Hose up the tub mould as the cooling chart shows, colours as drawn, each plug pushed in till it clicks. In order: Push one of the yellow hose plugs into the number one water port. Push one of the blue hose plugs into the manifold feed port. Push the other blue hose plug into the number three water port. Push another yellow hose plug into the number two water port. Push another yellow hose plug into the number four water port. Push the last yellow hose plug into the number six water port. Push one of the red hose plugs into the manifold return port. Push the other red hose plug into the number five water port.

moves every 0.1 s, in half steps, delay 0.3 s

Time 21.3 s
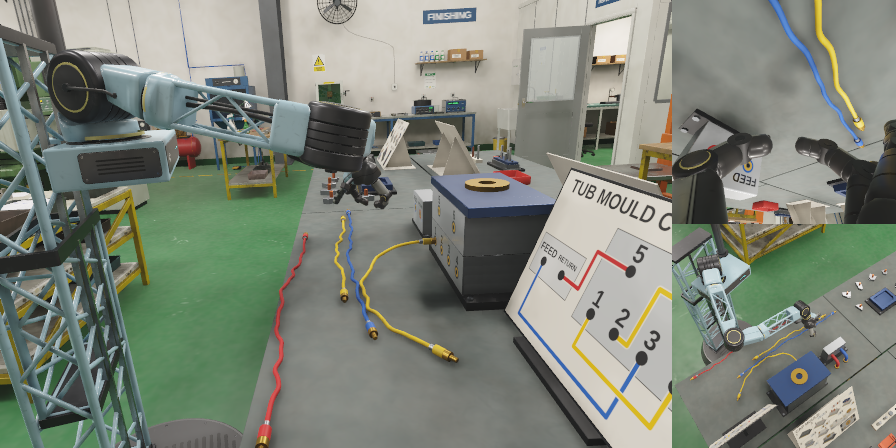C517 R521587589520592534421495561027t500474658i530624657m500524660r470622660e499517450

R469502600498462502500
R469502600498462502500
R469502600500462500500
R469506600498462500500e495508600
R471514597498462500500
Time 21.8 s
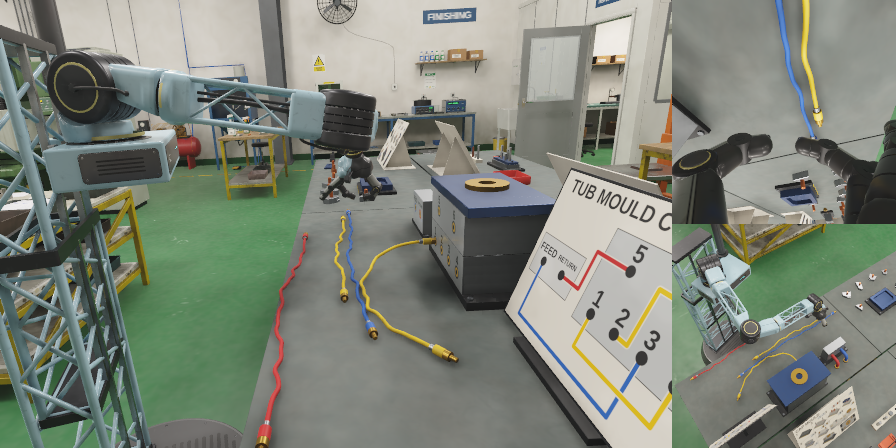C517 R512587616506593536405494530027t500474658i530624657m500524660r470622660e503511475

R474534585498468500500
R481550567500476500500
R488552537500486500500
R497542512
R500524500502500498500
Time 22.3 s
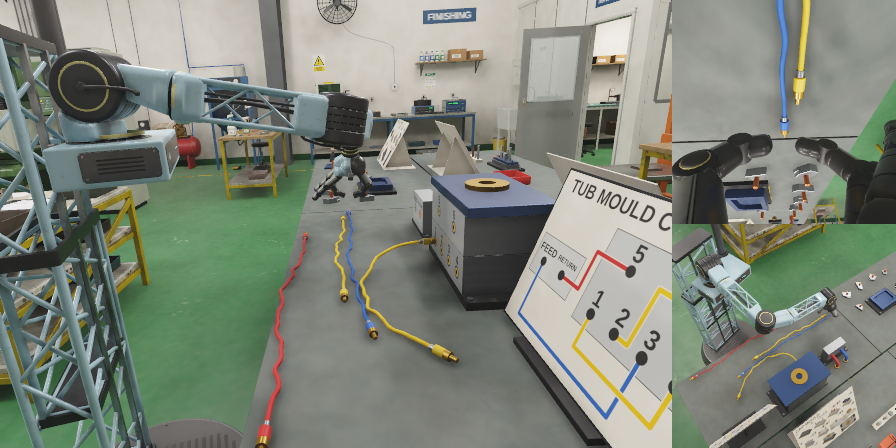C517 R504596640493594534400494498027t500474658i530624657m500524660r470622660e500515501

R500510498
hold
hold
hold
hold
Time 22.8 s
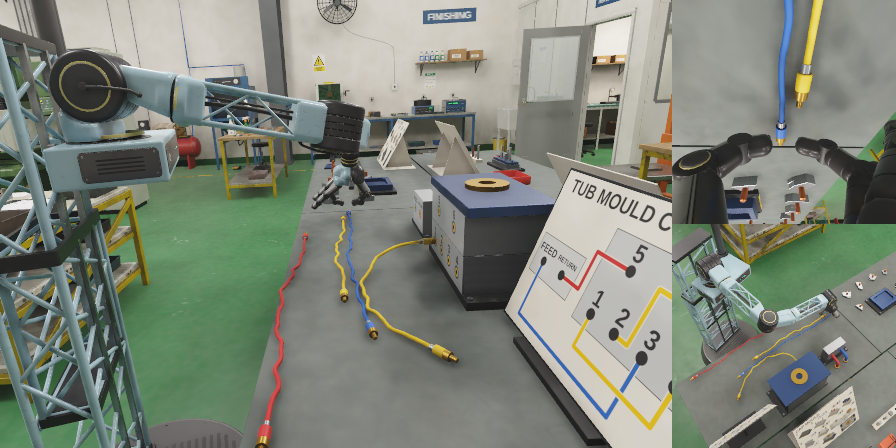C517 R504600641494594534400494497027t500474658i530624657m500524660r470622660e499518503

R500506506
R501514512
R499524520
R499530524
R501536520
R501536512e491522514
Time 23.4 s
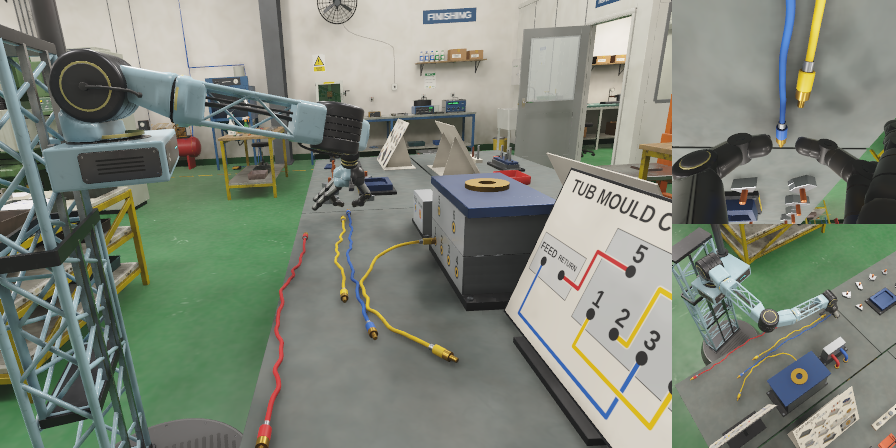C517 R504604644494594534400494497027t500474658i530624657m500524660r470622660e498519505

R500530504e492522506
R502520500e496514502
R500510500e498506500
Re500502500
hold
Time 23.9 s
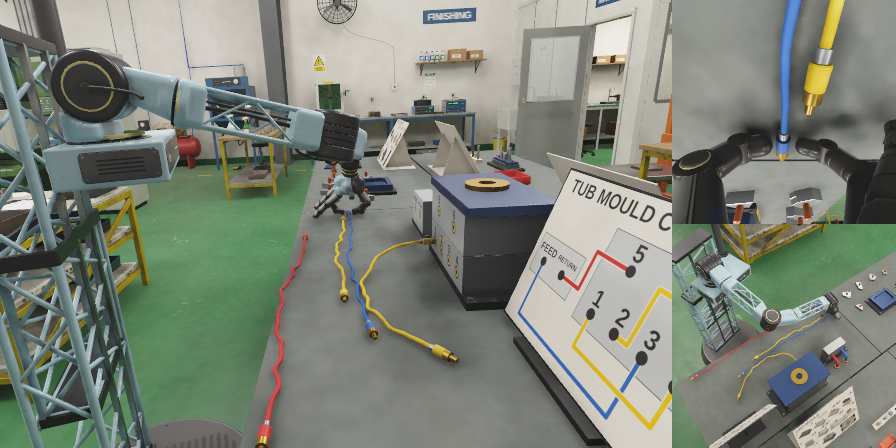C517 R504611646494594534400494497026t500474657i530624657m500524660r470622660e496524509

hold
R498512500t500498502
R498518500t500501502m500498500r500503497
Rt500504502m500495500
hold
Rm500495501
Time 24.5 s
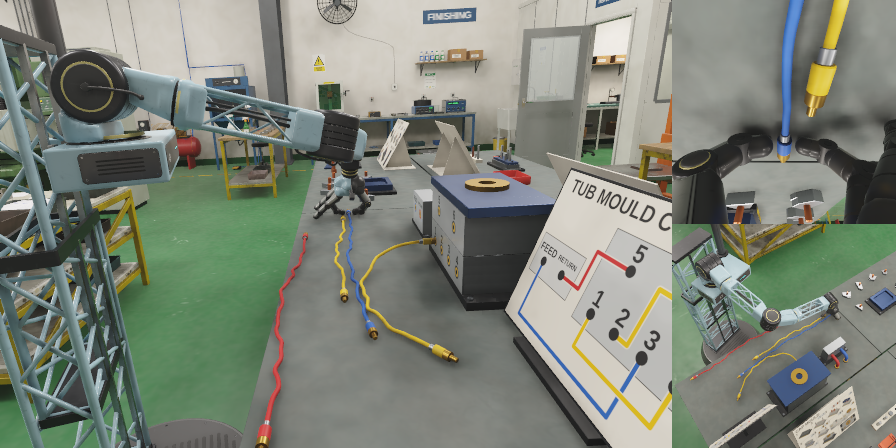C517 R505611646495594534400495497026t500475656i530625657m500524660r470622660e496523509

R494516498m500496501
Rt500501502m500496501
Rt500502502m500495501
Rt500498501m500499500
Rt500506498i500496504m500488493r500502498
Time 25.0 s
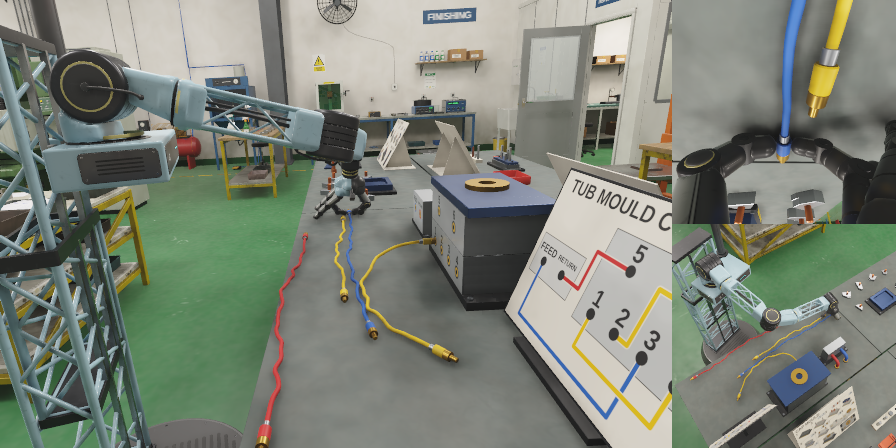C517 R505611646495594534400495497015t500479656i530625656m500517660r470621660e496523509

Rt500514493i500494505m500476484r500498501
Rt500520489i500493506m500468477r500495504
Rt500519491m500470479r500493505
Rt500520490i500493506m500469479r500495504
Ri500493506r500497502
Ri500493506r500499500
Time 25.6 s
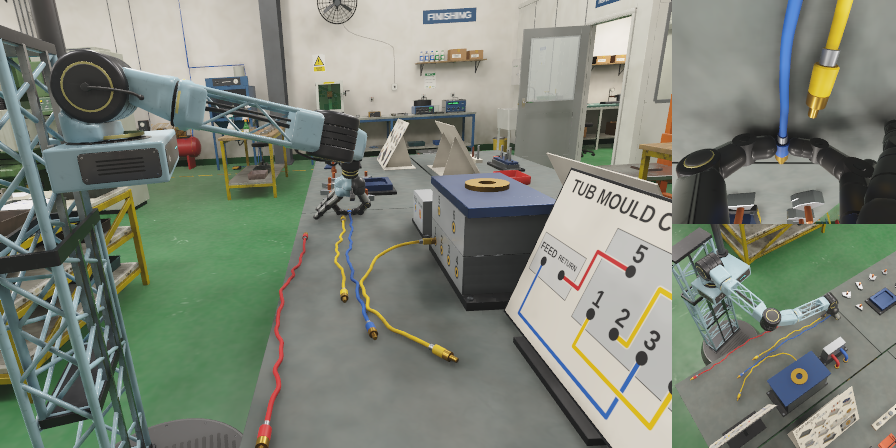C517 R505612646494594534400495497010t500480655i530624657m500514658r470614666e495524510

Ri500492506m500469478
hold
R496516500e502490504
Re506468508
Re508456510
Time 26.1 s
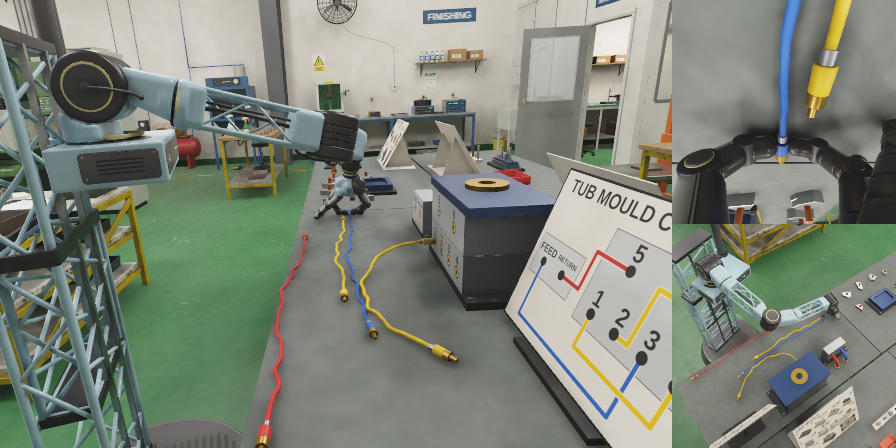C517 R505611646494594534400494497010t500480655i530623658m500514659r470604673e495524510

Re507456512
Re505456514
Re505454516
Re503454518
Re501456520
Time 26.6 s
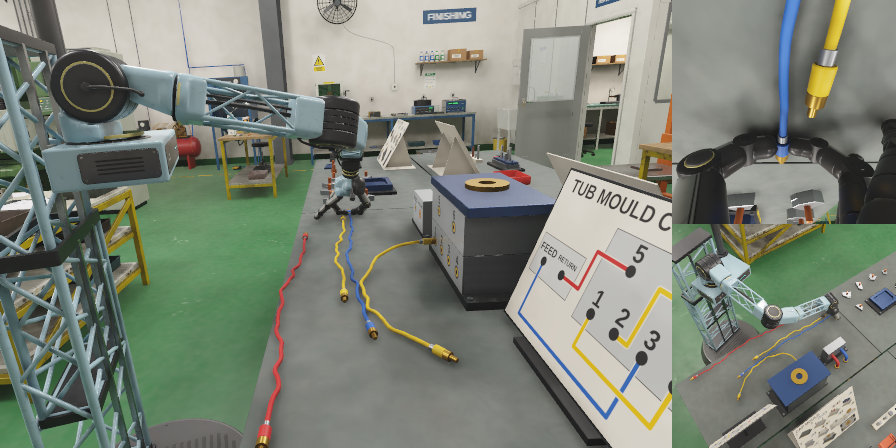C517 R505612646493594534400494497010t500480655i530622659m500514659r470602674e497512512

Re499458518
Re497456522
Re495456526
Re493456526
Re493464524
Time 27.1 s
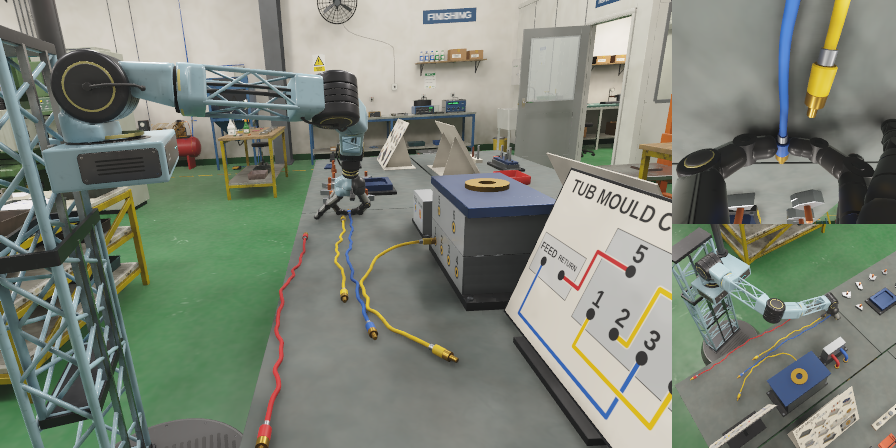C517 R504612646493594534400494497010t500481655i530622659m500514659r470602674e498499517

Ri500492506m500469477r500505497e493464526
hold
hold
hold
R498512500
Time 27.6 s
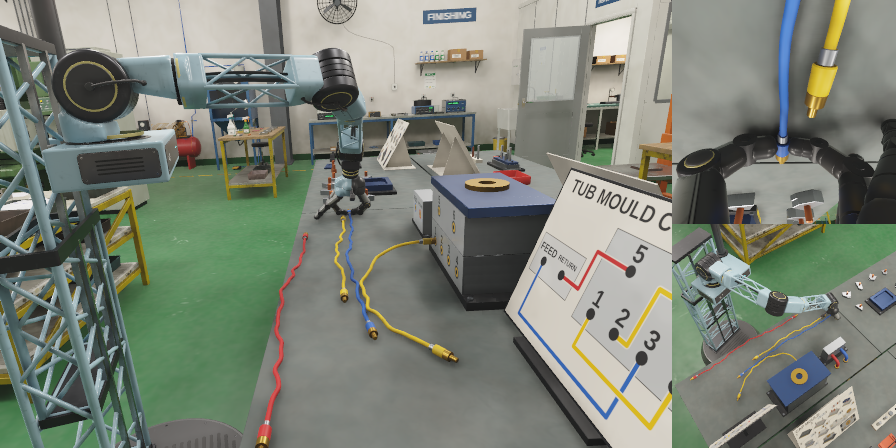C517 R504612646493594534400494497010t500481655i530622659m500514659r470604673e496490523

R498496500502500498500
R498478498504500498500e485418527
R502456498508502498500i500492506
R506436494508508496500i500492505
R509436478508518500500t500518490i500492505m500470479
